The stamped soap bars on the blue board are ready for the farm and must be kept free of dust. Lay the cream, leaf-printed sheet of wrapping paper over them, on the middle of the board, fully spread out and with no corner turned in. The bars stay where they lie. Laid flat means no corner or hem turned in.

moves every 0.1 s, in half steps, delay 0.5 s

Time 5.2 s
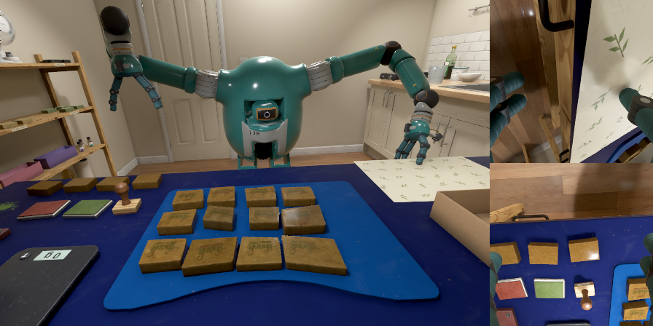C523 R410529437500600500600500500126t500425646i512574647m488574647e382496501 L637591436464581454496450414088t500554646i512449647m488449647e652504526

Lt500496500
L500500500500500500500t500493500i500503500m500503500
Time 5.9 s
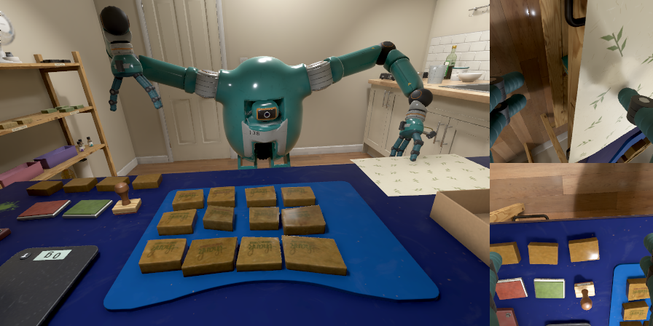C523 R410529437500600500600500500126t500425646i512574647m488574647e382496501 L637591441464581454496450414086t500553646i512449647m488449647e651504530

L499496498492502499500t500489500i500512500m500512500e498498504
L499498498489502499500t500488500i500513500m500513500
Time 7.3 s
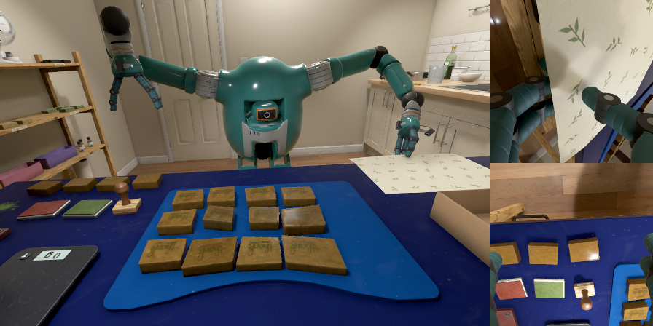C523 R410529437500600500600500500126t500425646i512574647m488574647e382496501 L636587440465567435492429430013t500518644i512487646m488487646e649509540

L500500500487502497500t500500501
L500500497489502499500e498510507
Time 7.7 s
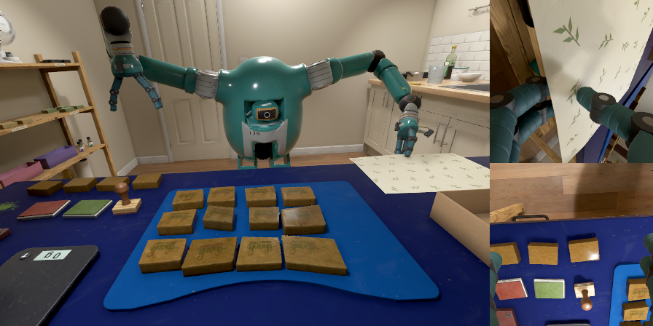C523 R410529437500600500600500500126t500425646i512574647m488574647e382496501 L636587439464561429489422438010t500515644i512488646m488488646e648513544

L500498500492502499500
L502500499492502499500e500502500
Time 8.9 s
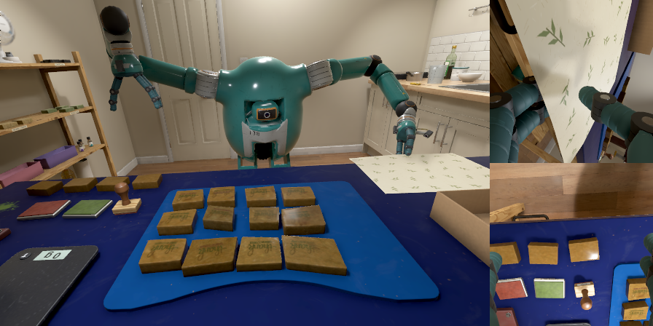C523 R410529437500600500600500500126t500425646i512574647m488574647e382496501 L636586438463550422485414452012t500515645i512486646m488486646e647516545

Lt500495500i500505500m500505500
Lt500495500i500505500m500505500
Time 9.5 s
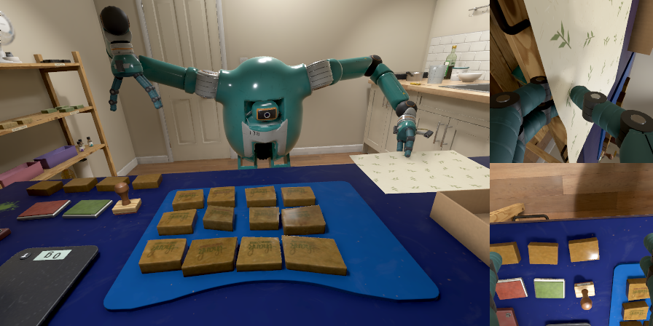C523 R410529437500600500600500500126t500425646i512574647m488574647e382496501 L636586438463550422485414452000t500507646i512493647m488493647e647516545

hold
Li500507497
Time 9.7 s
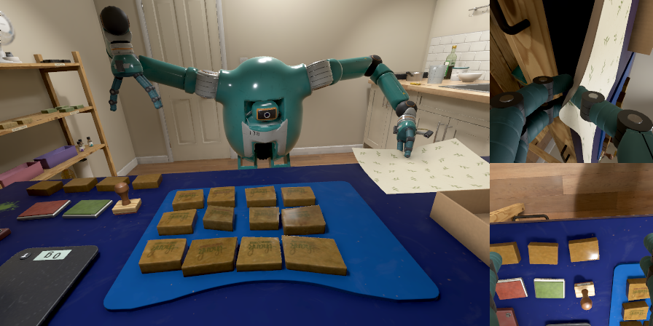C523 R410529437500600500600500500126t500425646i512574647m488574647e382496501 L636586438463550422485414452000t500506647i512494647m488494648e647516545

hold
hold
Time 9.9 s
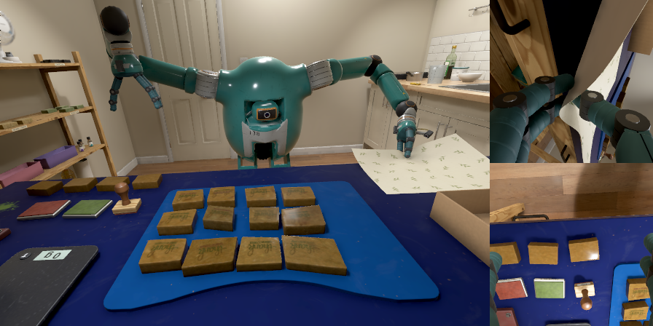C523 R410529437500600500600500500126t500425646i512574647m488574647e382496501 L636586438463550422485414452000t500507647i512495648m488495648e647516545

hold
hold
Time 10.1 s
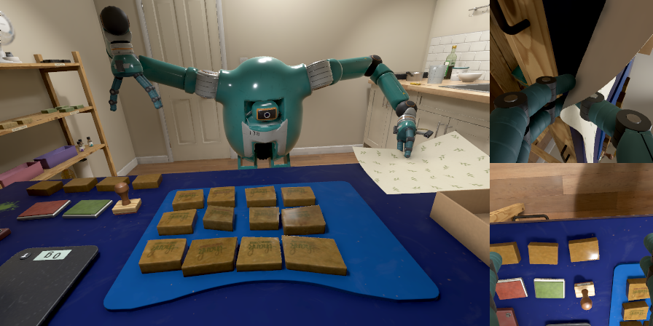C523 R410529437500600500600500500126t500425646i512574647m488574647e382496501 L636586438463550422485414452000t500506647i512496647m488494648e647516545

hold
hold
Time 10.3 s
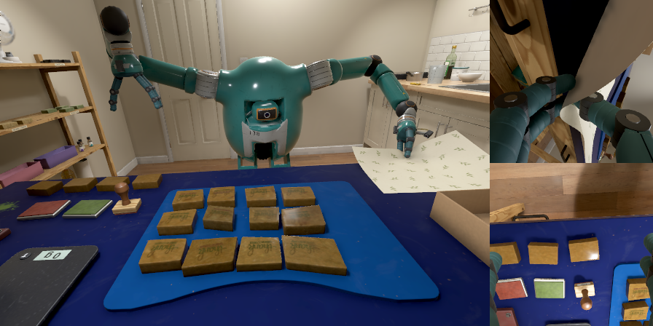C523 R410529437500600500600500500126t500425646i512574647m488574647e382496501 L636586438463550422485414452000t500506647i512496647m488494648e647516545

L495484494497500500500e502484496
L490466485e502472493
L487448477494500499500e503464487
L485434471493500501500e500458487
L482424468490500500500e498458488
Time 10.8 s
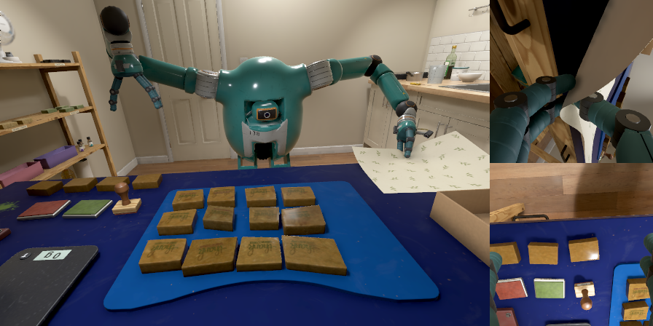C523 R410529437500600500600500500126t500425646i512574647m488574647e382496501 L636586438463550422485414452000t500506647i512496647m488494648e647516545

L479418465490500500500e497466493
L480412462490500500500
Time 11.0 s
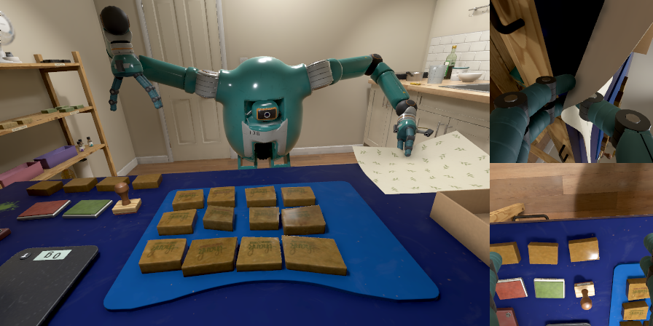C523 R410529437500600500600500500126t500425646i512574647m488574647e382496501 L635581436464549421485413453000t500506647i512496647m488494648e647513545

L480414462490500500500
L478412464488500502500
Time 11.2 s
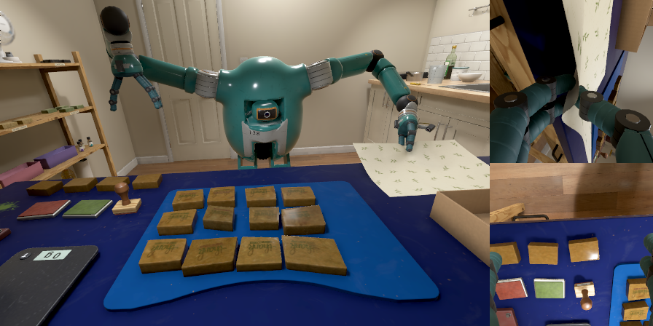C523 R410529437500600500600500500126t500425646i512574647m488574647e382496501 L634575434464547420485412455000t500506647i512496647m488494648e647508543

L478412464488500502500
L480412462490500500500
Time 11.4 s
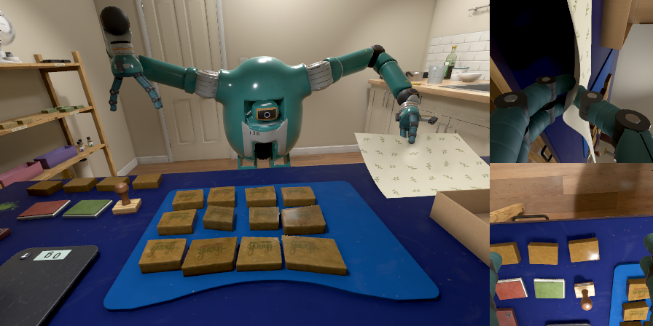C523 R410529437500600500600500500126t500425646i512574647m488574647e382495502 L632566430464544418485410458000t500506647i512496647m488494648e647504542

L480414462490500500500
L481418464490500500500
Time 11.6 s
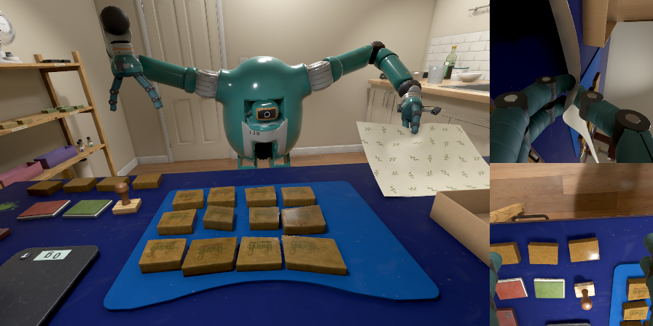C523 R410529437500600500600500500126t500425646i512574647m488574647e382496501 L629557426464541417485409462000t500506647i512496647m488494648e646501542

L484424467490500500500
L487436474491500502500
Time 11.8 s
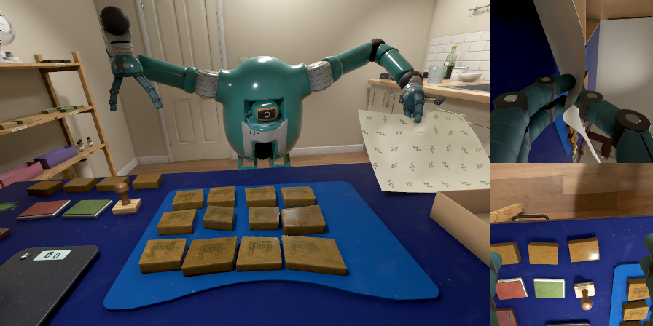C523 R410529437500600500600500500126t500425646i512574647m488574647e382496501 L627547422463538415485407465000t500506647i512496647m488494648e646498541

L489452480493500501500
L494474489
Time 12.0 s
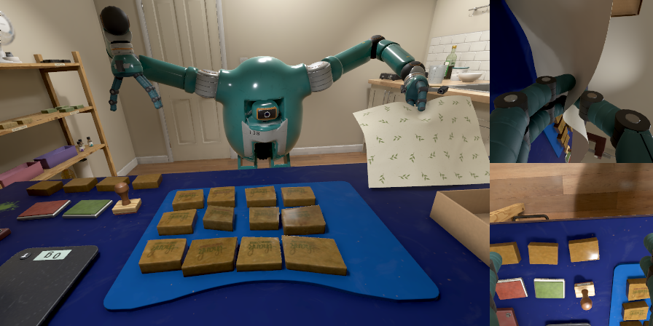C523 R410529437500600500600500500126t500425646i512574647m488574647e382496501 L625537417463535414485406468000t500505647i512496647m488494648e646495539

L497492497
hold
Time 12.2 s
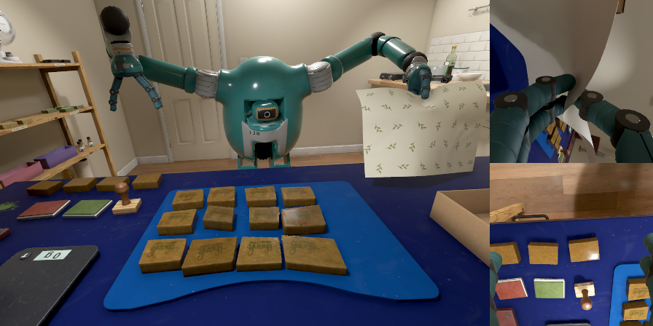C523 R410529437500600500600500500126t500425646i512574647m488574647e382496501 L623529414463532413485405472000t500505647i512496647m488494648e645492537

L500500500
hold
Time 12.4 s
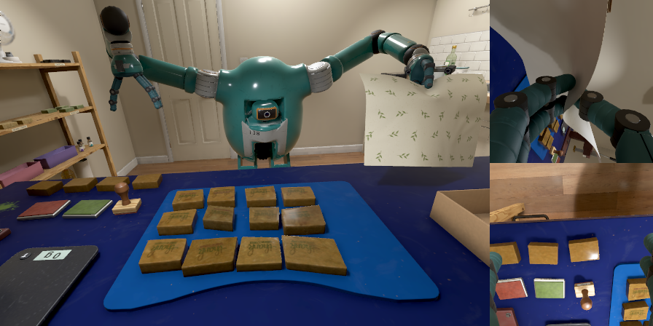C523 R410529437500600500600500500126t500425646i512574647m488574647e382496501 L621523412463530412485405474000t500505647i512496647m488494648e645491536

hold
hold
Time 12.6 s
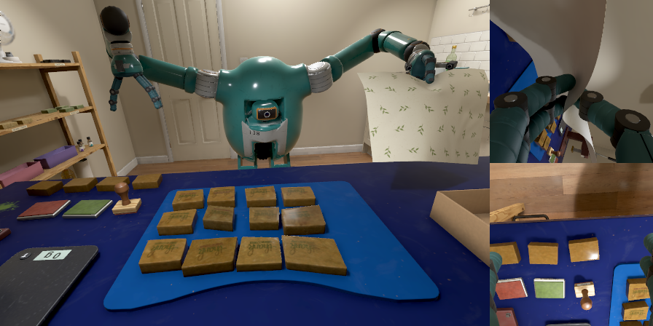C523 R410529437500600500600500500126t500425646i512574647m488574647e382496501 L621522411463529412485404474000t500505647i512496647m488494648e645491536

hold
hold
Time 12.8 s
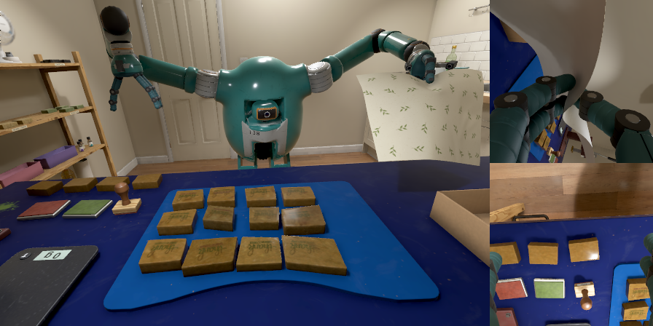C523 R410529437500600500600500500126t500425646i512574647m488574647e382496502 L621522411463529412485404474000t500505647i512496647m488494648e645491536

hold
hold
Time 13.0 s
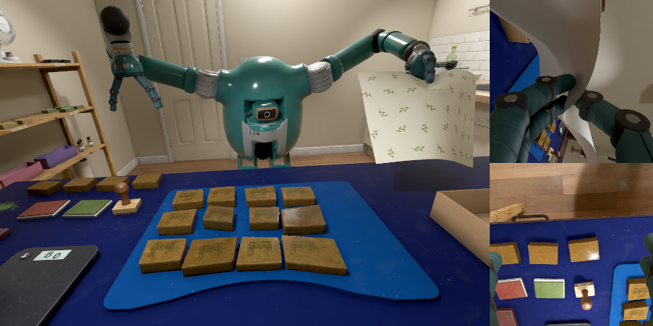C523 R410529437500600500600500500126t500425646i512574647m488574647e382496502 L621522411463529412485404475000t500505647i512496647m488494648e645491536

hold
hold
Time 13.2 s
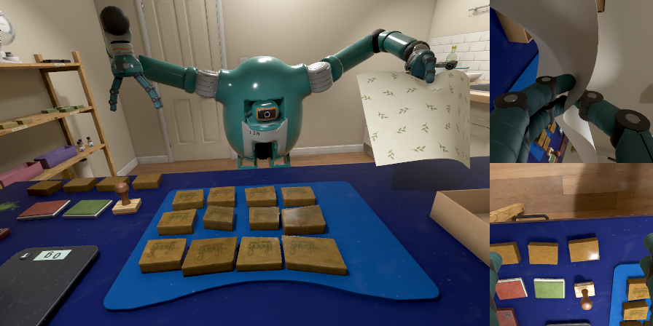C523 R410529437500600500600500500126t500425646i512574647m488574647e382496502 L621522411463529412485404475000t500505647i512496647m488494648e645491536

hold
hold
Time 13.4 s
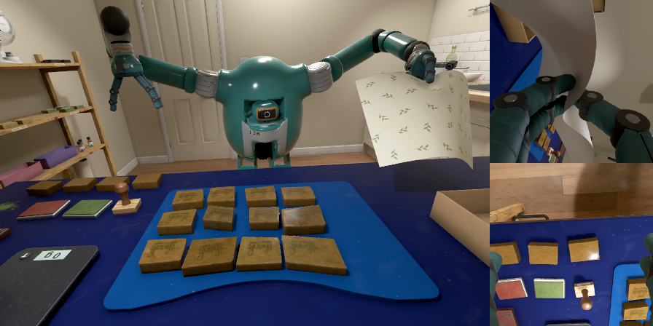C523 R410529437500600500600500500126t500425646i512574647m488574647e382496502 L621522411463529412485404475000t500505647i512496647m488494648e645491536

hold
hold
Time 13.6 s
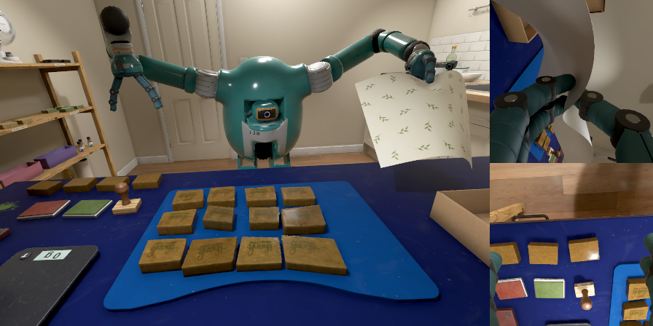C523 R410529437500600500600500500126t500425646i512574647m488574647e382496502 L621522411463529412485404475000t500505647i512496647m488494648e645491536

hold
hold
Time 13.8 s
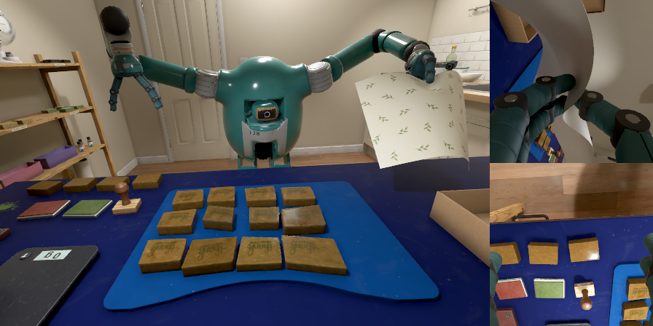C523 R410529437500600500600500500126t500425646i512574647m488574647e382496502 L621522411463529412485404475000t500505647i512496647m488494648e645491536

hold
hold
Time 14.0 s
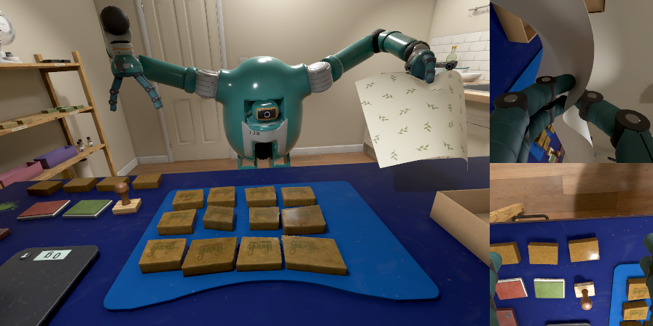C523 R410529437500600500600500500126t500425646i512574647m488574647e382496502 L621522411463529412485404475000t500505647i512496647m488494648e645491536

hold
hold
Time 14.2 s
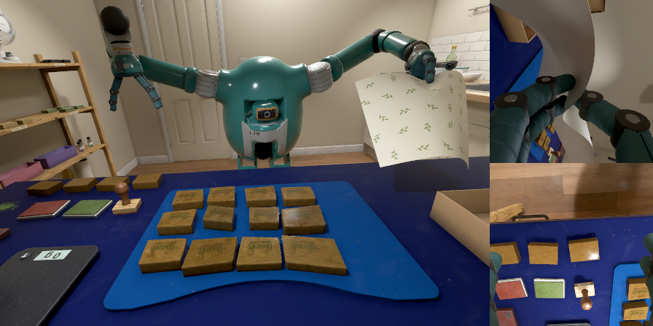C523 R410529437500600500600500500126t500425646i512574647m488574647e382496502 L621522411463529412485404475000t500505647i512496647m488494648e645491536

hold
hold
Le496490498
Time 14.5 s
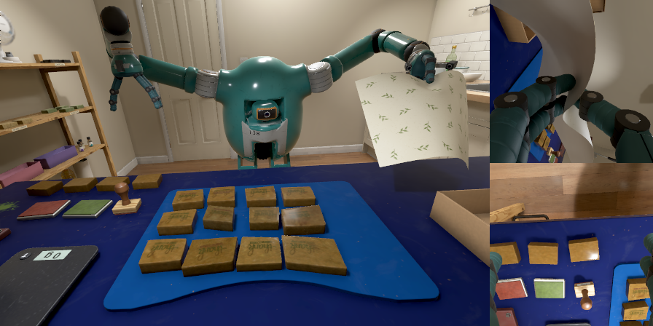C523 R410529437500600500600500500126t500425646i512574647m488574647e382496502 L621522411463529412485404475000t500505647i512496647m488494648e645491536

Le491478495
Le488474494
Le489476493
Le489474493
Le488472492
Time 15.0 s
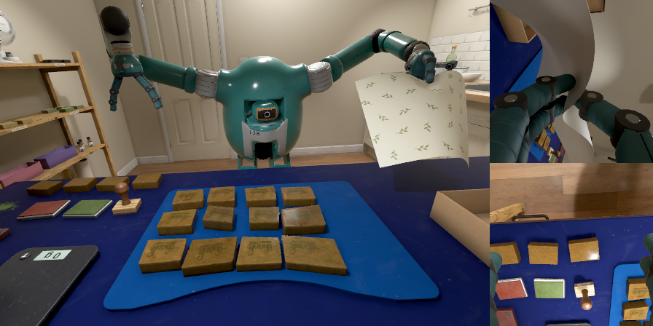C523 R410529437500600500600500500126t500425646i512574647m488574647e382496502 L621522411463529412485404475000t500505647i512496647m488494648e645490535

L503500500e485472491
Le484470490
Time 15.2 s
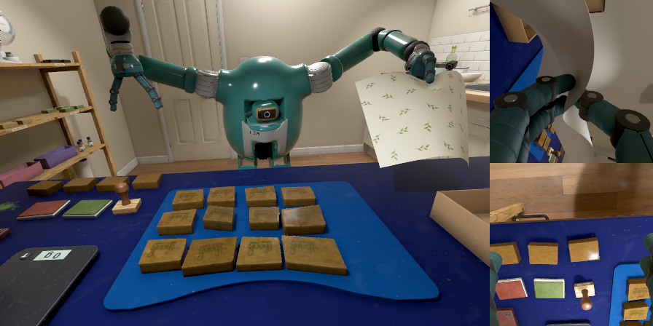C523 R410529437500600500600500500126t500425646i512574647m488574647e382496501 L621522411463529412485404474000t500505647i512496647m488494648e644487535

Le481468487
L495498497e483472485
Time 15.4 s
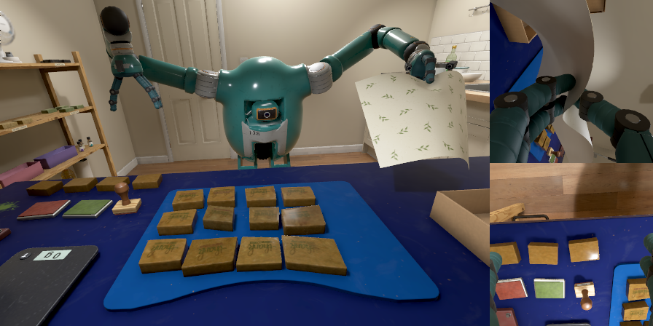C523 R410529437500600500600500500126t500425646i512574647m488574647e382496502 L621522411463529412485404474000t500505647i512496647m488494648e642484534

L480492488e494488487
L464486478498500501500e506502485
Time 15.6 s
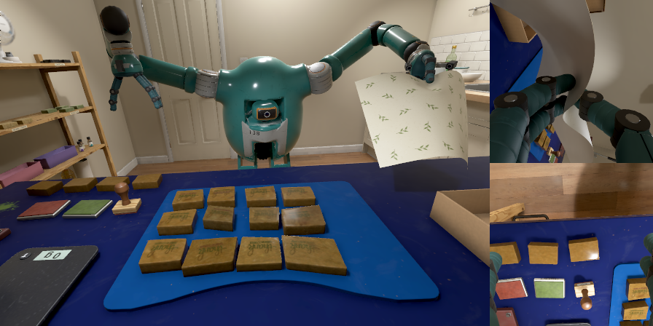C523 R410529437500600500600500500126t500425646i512574647m488574647e382496502 L621522411463529412485405474000t500505647i512496647m488494648e641481533

L453484471
L444482466
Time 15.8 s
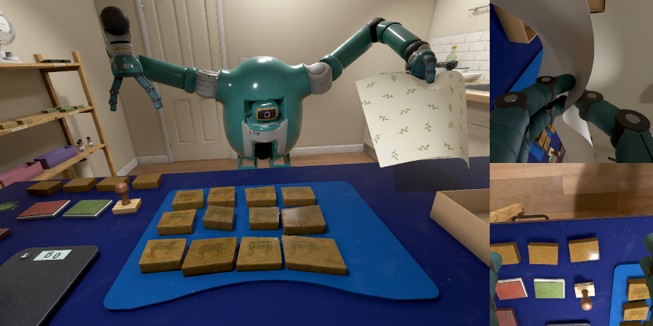C523 R410529437500600500600500500126t500425646i512574647m488574647e382495502 L621522411463529412485405474000t500505647i512496647m488494648e639477532

L434478460
L428480456
